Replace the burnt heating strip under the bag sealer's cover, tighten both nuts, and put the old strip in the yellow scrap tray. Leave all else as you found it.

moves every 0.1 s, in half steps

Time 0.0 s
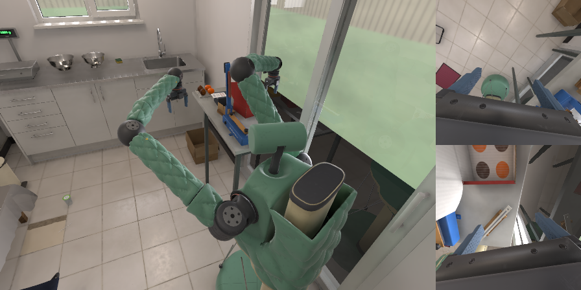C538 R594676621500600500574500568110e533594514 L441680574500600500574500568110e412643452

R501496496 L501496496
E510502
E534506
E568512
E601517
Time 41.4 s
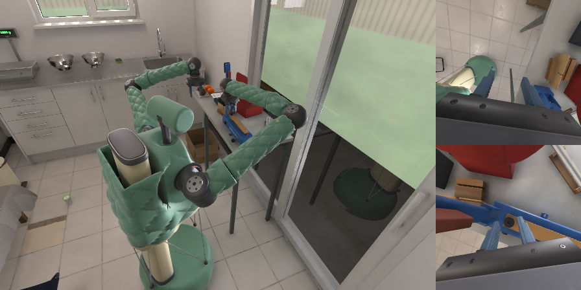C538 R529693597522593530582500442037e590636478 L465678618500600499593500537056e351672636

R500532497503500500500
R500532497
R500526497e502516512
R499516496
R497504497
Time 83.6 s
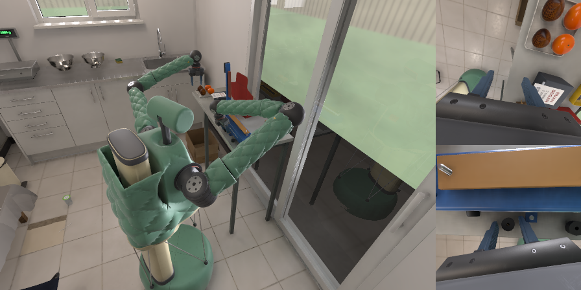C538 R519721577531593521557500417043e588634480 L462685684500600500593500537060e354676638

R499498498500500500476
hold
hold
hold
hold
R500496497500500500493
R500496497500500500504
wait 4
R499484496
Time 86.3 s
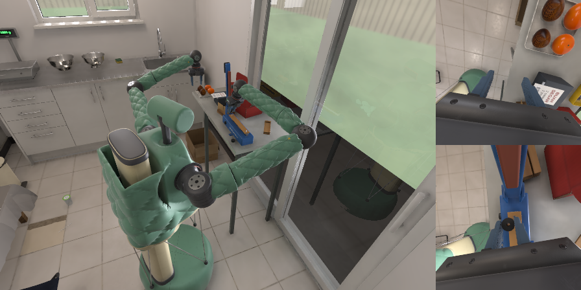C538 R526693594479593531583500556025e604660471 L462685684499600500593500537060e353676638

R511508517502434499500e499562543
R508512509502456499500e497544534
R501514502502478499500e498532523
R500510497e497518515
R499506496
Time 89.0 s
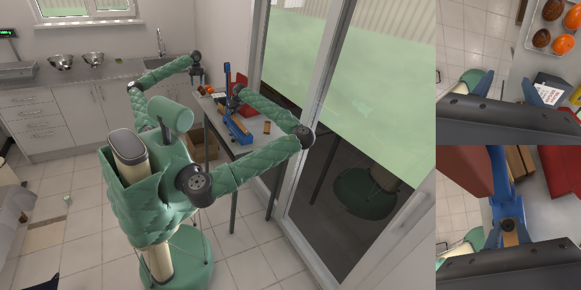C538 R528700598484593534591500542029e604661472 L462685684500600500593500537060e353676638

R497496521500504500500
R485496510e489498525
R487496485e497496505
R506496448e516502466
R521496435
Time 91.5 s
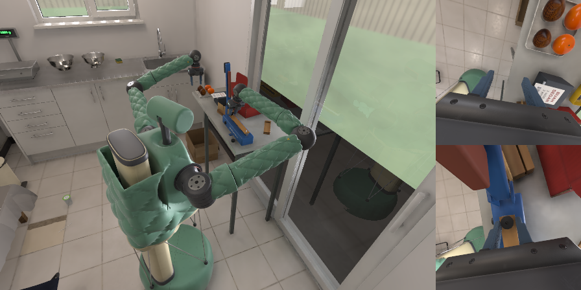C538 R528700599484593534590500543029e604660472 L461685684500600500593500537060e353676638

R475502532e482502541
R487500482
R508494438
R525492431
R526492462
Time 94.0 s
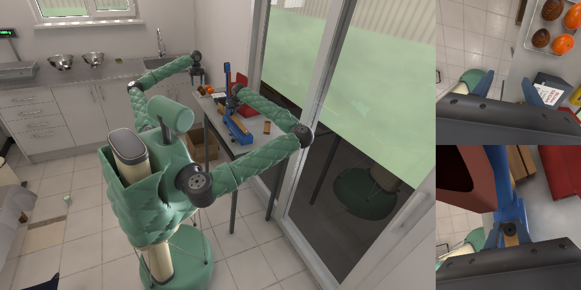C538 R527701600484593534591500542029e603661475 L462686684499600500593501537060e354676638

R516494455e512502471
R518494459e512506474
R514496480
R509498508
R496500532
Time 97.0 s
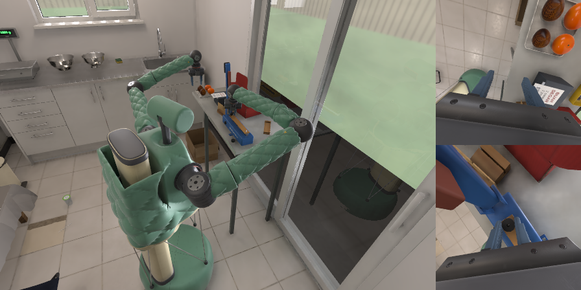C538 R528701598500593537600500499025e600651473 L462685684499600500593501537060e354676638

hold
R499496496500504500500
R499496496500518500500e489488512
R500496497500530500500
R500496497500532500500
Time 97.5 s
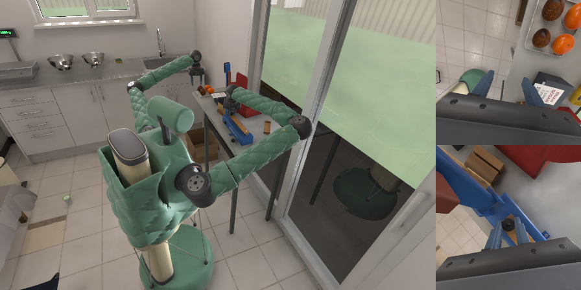C538 R528701598505593537599500486025e598648473 L462685684500600500593500537060e353676638

R500496497500528500500
R499496496500520500500
R499496496
hold
hold
R499494496501502502515
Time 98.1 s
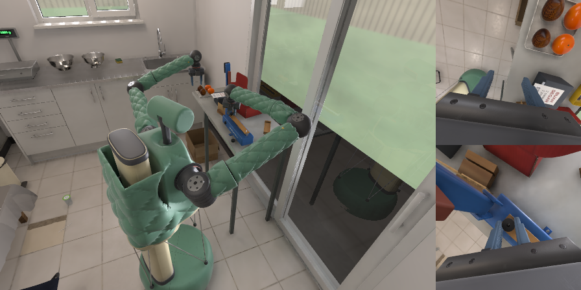C538 R529701598509593536597500476025e597645474 L462685684499600500593501537060e354676638

R499492496
R499490496500502500500
R500486497
R500472497500500500500
R499454493500494500509e496490501
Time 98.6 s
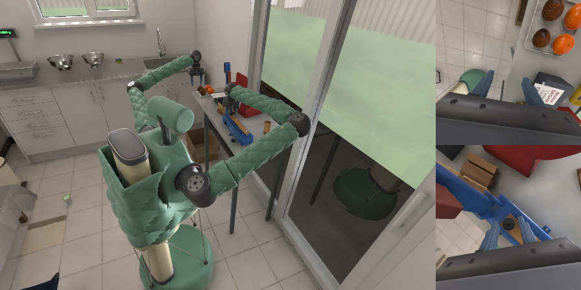C538 R529698598509593536597500476040e596644474 L462685684500600500593500537060e354676638

R496450477497478500500e504496489
R495458460493458501500e517516480
R496478440487438500500e529540475
R497492429484424500500e535554476
R498506426485418497500e533558480
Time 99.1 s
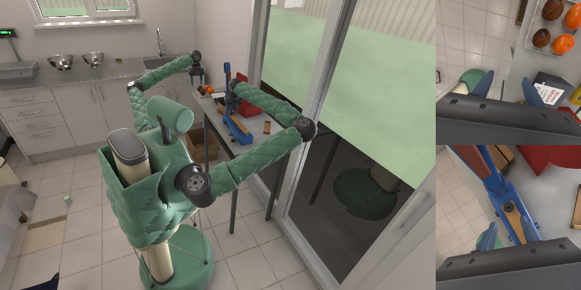C538 R528691587496595530599500516049e601648466 L462685684499600500593500537060e354676638

R498512423485416494500e528554484
R497512422485416492500e522548489
R498510420487414490500e518542490
R501512421488416489500e515536490
R504512421488416486500e514532491
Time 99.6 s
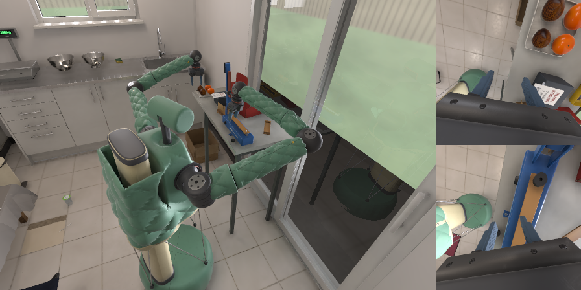C538 R528694568487599511561499579049e607658460 L462685684500600500593500537060e353676638

R503514424491416484500e512530492
R505518428494418484500e512530490
R504534431496422485500e515536487
R504550439497434487500e517544489
R503560458499454490500e513546494
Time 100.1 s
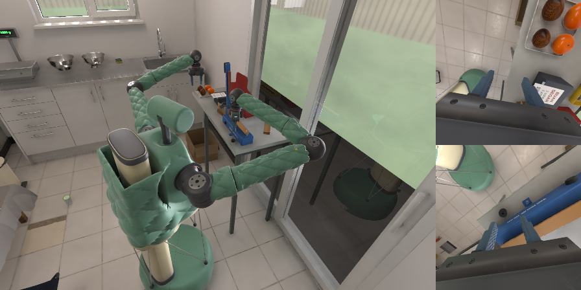C538 R529702550497600500496500600049e611665455 L462685684500600500593500537060e353676638

R502558475500472494500e510540497
R500542487
R498526494500496500500
R497514497
R500508497
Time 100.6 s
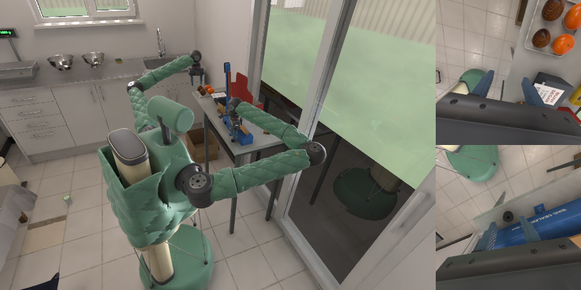C538 R529713547500600500483500599049e613672454 L462685684500600500593500537060e353676638

hold
R500500497
hold
hold
hold
R499510496500500500494
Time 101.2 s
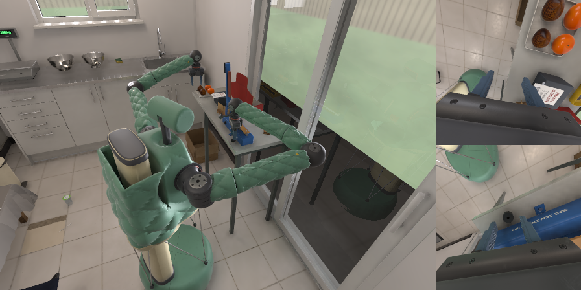C538 R529713547500600500483500599049e613672454 L462685684500600500593500537060e353676638

R499526496
R499534496
R500534497
R500524497
R500514497
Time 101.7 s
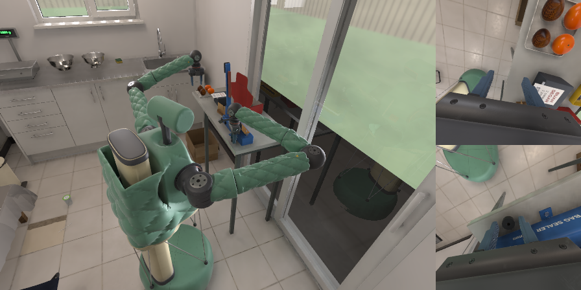C538 R529721547500600500483500599043e614677454 L462685684499600500593501537060e353676638

R499504498
hold
hold
R500498497500500500476
hold
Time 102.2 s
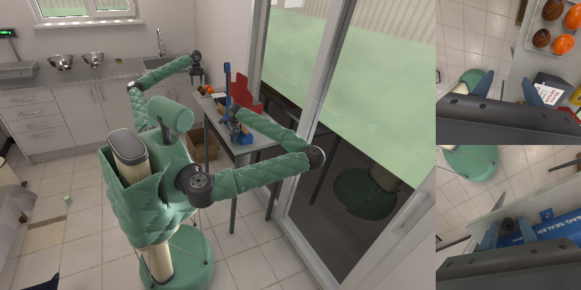C538 R529722547500600500483500599035e614677455 L462685684500600500593500537060e353676638

hold
hold
hold
R499498496502500499493
R499498496502500499504
hold
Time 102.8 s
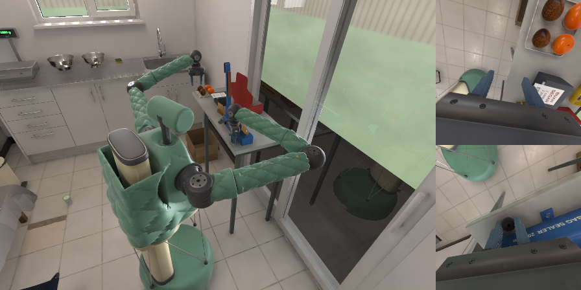C538 R529722547500600500483500599025e614677454 L462685684499600500593500537060e353676638

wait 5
R499498498
hold
hold
hold
R500486497
R500472497
R500456497
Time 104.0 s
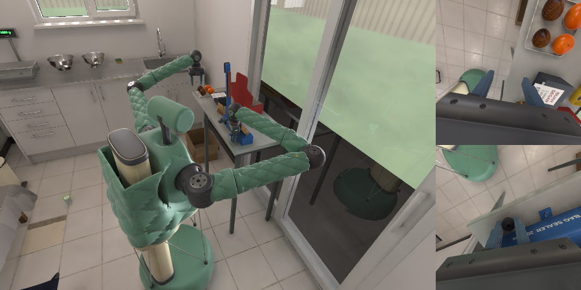C538 R529720547500600500483500599025e613676454 L462685684499600500593501537060e353676638

R500446497e494472502
R506424498e493462498
R516406497500502500500e492456494
R534404497500504500500e496462483
R554416496500508500500e500472472
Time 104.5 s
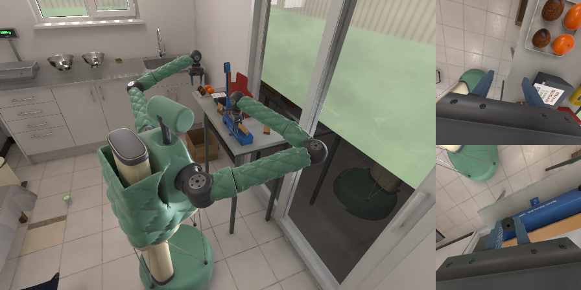C538 R532701547500600500485500599025e612665451 L462685684500600500593500537060e353676638

R571448495500510500500e506494464
R580476495500510500500e510508463
R560504496500506500500
R531516497500504500500
R512518498
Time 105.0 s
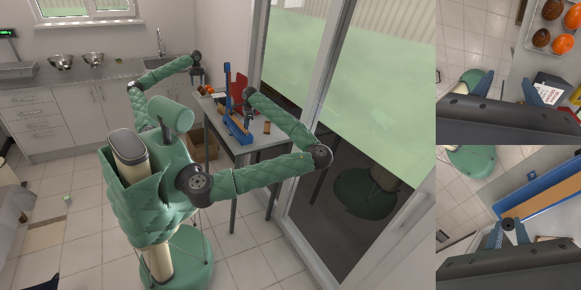C538 R548696547500600500491500600025e614666443 L462685684499600500593501537060e353676638

R503512497
hold
R499500496
hold
hold
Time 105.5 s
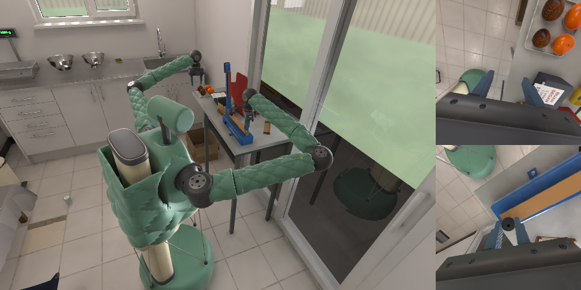C538 R548698547500600500492500600025e614667442 L462685684500600500593500537060e353676638

hold
R499500498
R500504497
R500508497
R500508497
R500508497
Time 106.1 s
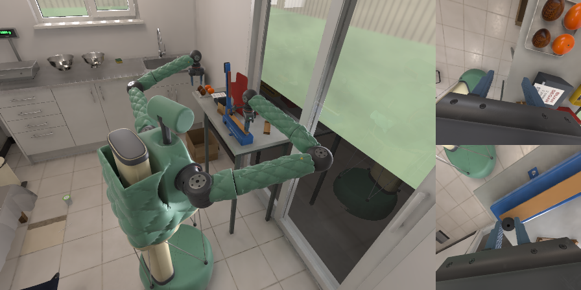C538 R548700547500600500492500600025e614668442 L462685684500600500593500537060e353676638

R500508497
hold
hold
R499500498502526499500
R499500498502552499510e496484501
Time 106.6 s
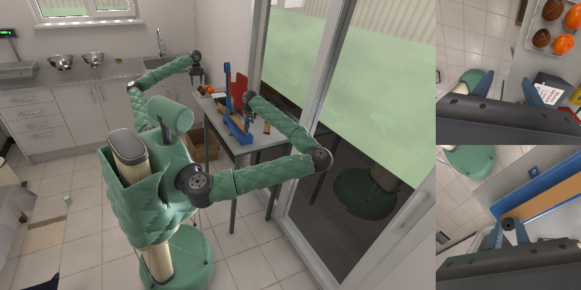C538 R548701547500600500498500600025e615669442 L462685684500600500593500537060e353676638

R499500498500562500500
R499498498500558500500
R500496497500544500500
R497496497500530500500
R489498509500516500493
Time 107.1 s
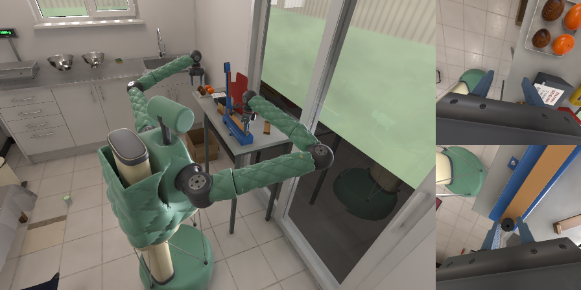C538 R548701547500600500541500591035e614664441 L462685684499600500593501537060e353676638

R479496518
R477496504
R487496482e502498493
R524498467e509508464
R554498462e513516447
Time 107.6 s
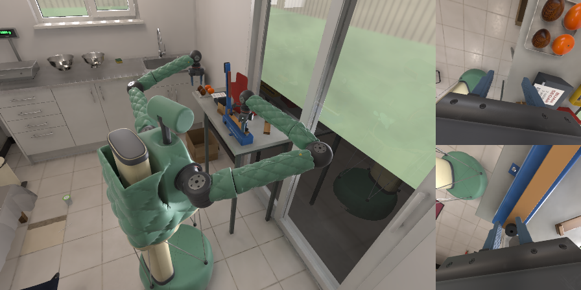C538 R546701547500600500542500591030e613663441 L462686685500600500593501537060e353676638

R552498477500500500500
R519498507
R470498533
R440498538
R449498517
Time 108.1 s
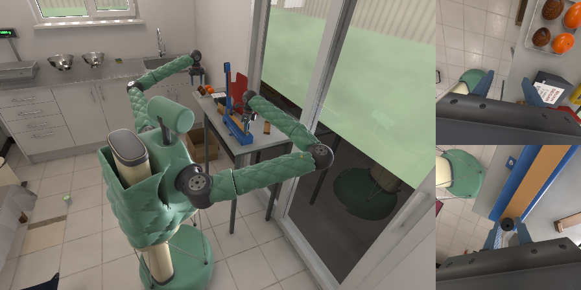C538 R547701548500600499542501591030e613664444 L462685683500600500593500537060e353676638

R483498486
R529498460e509510455
R559498455e512514440
R552496477
R518496509
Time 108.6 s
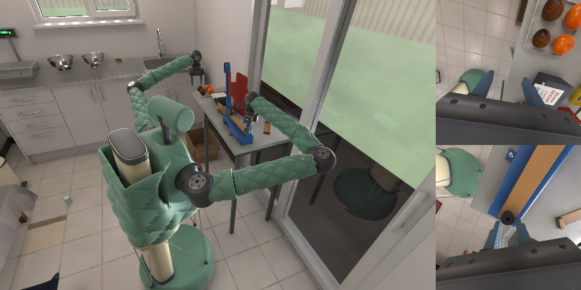C538 R552701544500600501542499591028e614665436 L462685684499600500593501537060e353676638

R470496536
R439500539
R446500517
R484500487
R532498460e511510454
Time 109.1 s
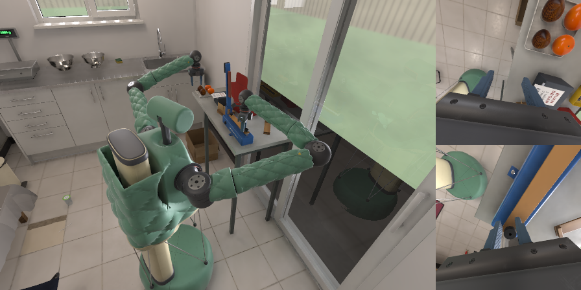C538 R544701549500600499542500591028e613664444 L461686685500600500593501537060e354677638

R559496455e513514441
R550496479
R516494510
R469496534
R440498538
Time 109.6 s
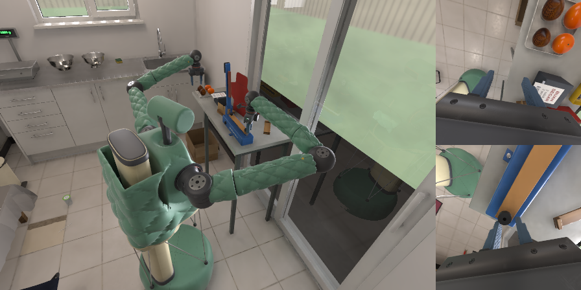C538 R551701546500600500542500591031e614665440 L462685683500600500593500537060e353676638

R449500517
R481500487
R529498460e509510455
R559496455e510514444
R550494479e506512474
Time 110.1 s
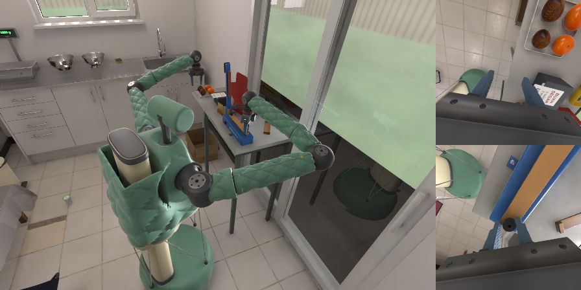C538 R550702545500600500542499591030e614665437 L462686685499600500593501537060e353676638

R516494510e498504520
R469496534
R440500538
R449500517
R481500487
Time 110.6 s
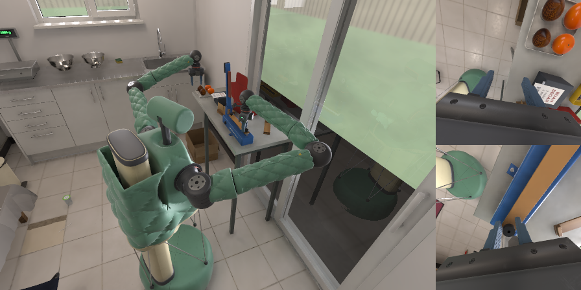C538 R544701549500600499542501591028e613663445 L462685684500600500593500537060e354676638

R529500460
R559496455e513516441
R550496479
R519496507
R478496529
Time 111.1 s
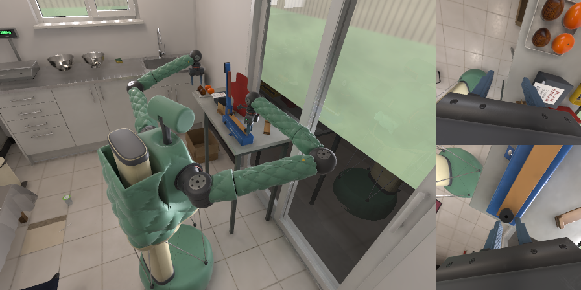C538 R553702545500600501542499591028e614665437 L462685683499600500593500537060e353676638

R455498530
R461498522
hold
R501498504
hold
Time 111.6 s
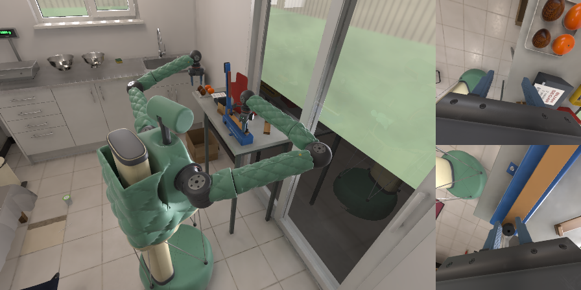C538 R546702549500600499542501591030e613664444 L462685684500600500593500537060e354676638

R504498502
R496498498
R491498492
R503498485
R521496475e505506475
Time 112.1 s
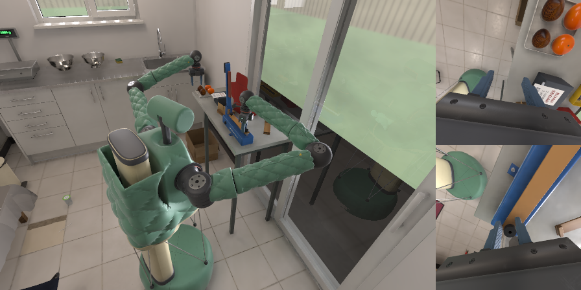C538 R545702548500600500543500591028e613664443 L462686684499600500593501537060e353676638

R536496475e507508468
R539498478
R526498491
R505498509
R477498522
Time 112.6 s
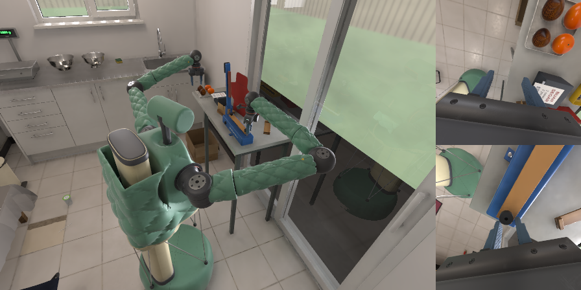C538 R552702546500600500542500591029e614665438 L462685684499600500593500537060e353676638

R460498524
R457498518
R469498503
R497498487
R523496475
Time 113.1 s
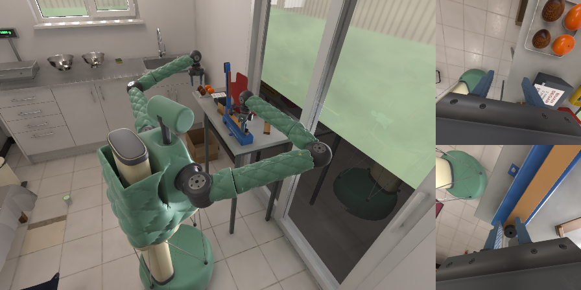C538 R545702548501600500542500591028e613664443 L461686685500600500593501537060e353676638

R539496472e507510465
R539496478
R525496492
R506498508
R485498513
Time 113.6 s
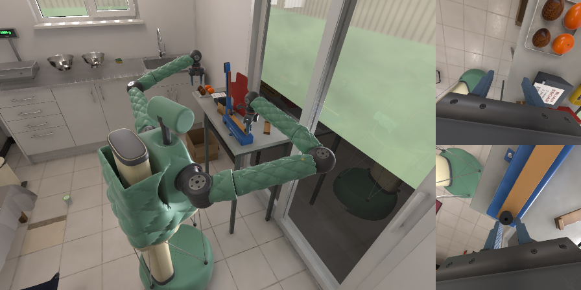C538 R552702546500600500542500591029e614665438 L462685684499600500593500537060e353676638

R475498508
R480498504
R489498499500502500486
hold
hold
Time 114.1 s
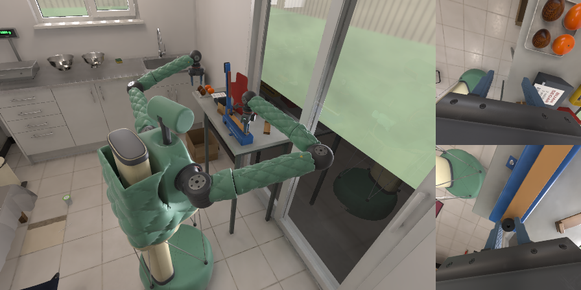C538 R548702547500600499543500590025e614665441 L462685684500600500593500537060e353676638

hold
R500498497501502502500
R500498497503518500500
R500498497502534499500
R500498497500548500500e496482501
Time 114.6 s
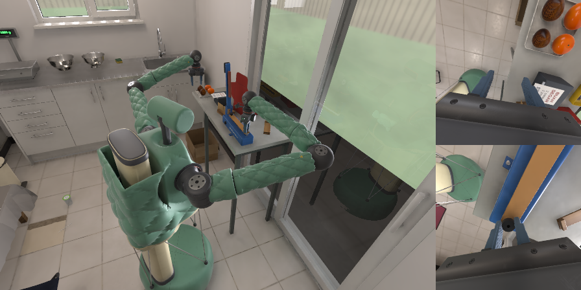C538 R548702547500600500549500587025e614664440 L462685684499600500593500537060e353676638

R500498497500552500500
R500498497500548500500
R500498497500538500500
R500498497500524500500
hold
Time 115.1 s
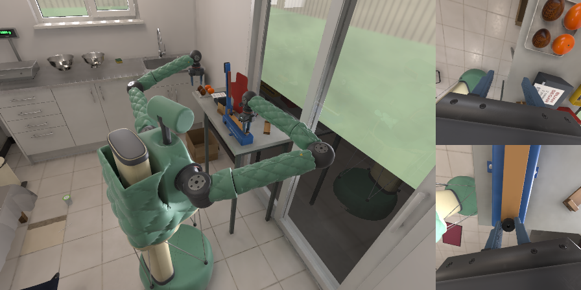C538 R548702547500600500577500564026e613660439 L462685684499600500593501537060e353676638

hold
R500496497500502500514
R500494497
R500490497
R499486496
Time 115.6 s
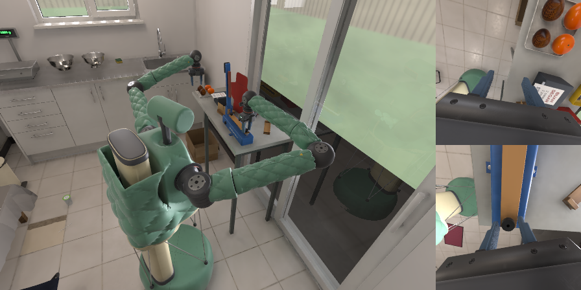C538 R548701547500600500578500563040e613660439 L462685684499600500593501537060e353676638

R498472494
R495454488502500499540
R483438467
R468430443e491464474
R456428420
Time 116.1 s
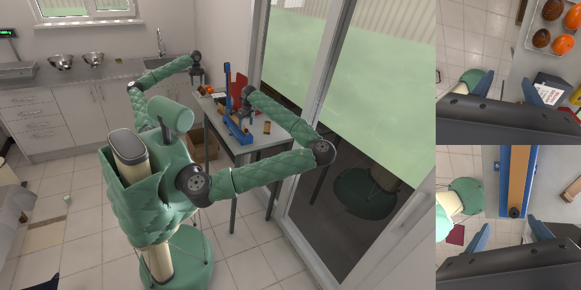C538 R545690541500600500578500563080e611654435 L462685684499600500593501537060e353676638

R449426409
R453436414
R459446424498500501500e492474465
R469462445e492478475
R478472461
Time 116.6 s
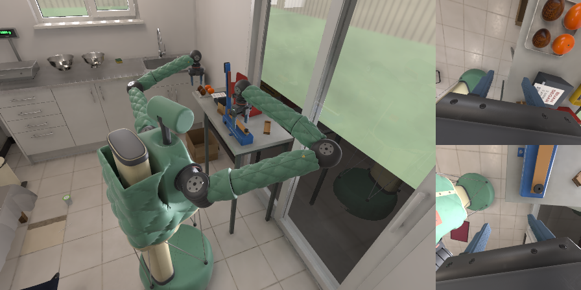C538 R534675522500600501578499563080e608645424 L462685684500600500593500537060e353676638

R486482475
R491488484
hold
hold
hold
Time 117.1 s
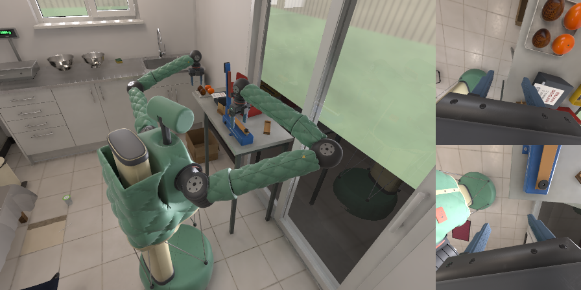C538 R532673519500600500578500563080e608644422 L462685684499600500593501537060e354676638

hold
hold
hold
hold
hold
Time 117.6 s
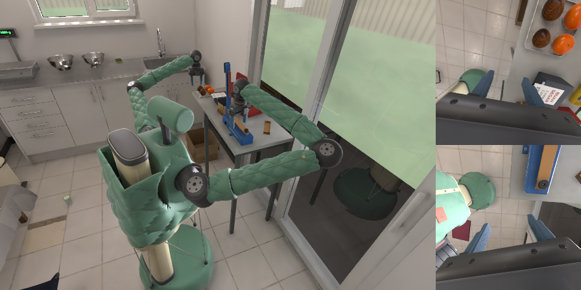C538 R532673519500600500578500563080e608644422 L462685684500600500593500537060e354676638

hold
hold
hold
hold
hold
